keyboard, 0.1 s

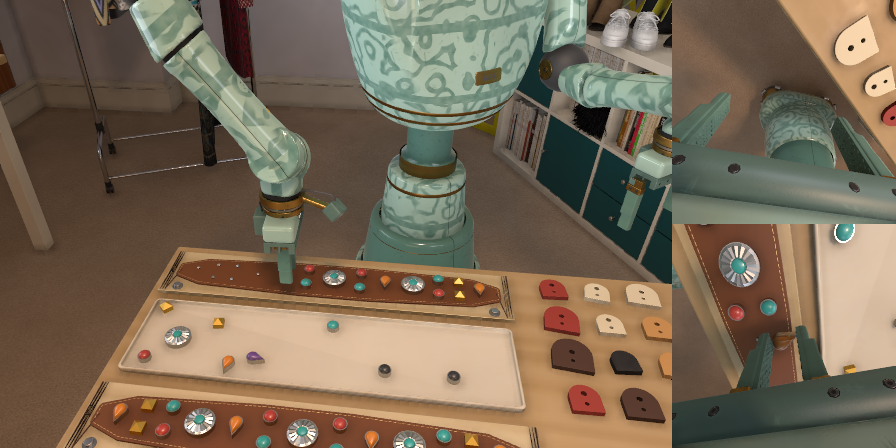R -84 571 694, 0 100 -1, -7 -1 -100, 27. L 544 527 791, 0 100 0, -88 0 -48, 110. Base. Camera 628, 0 57 82, 100 1 0

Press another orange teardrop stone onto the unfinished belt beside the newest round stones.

R> a3 f2 w9 e5 x27
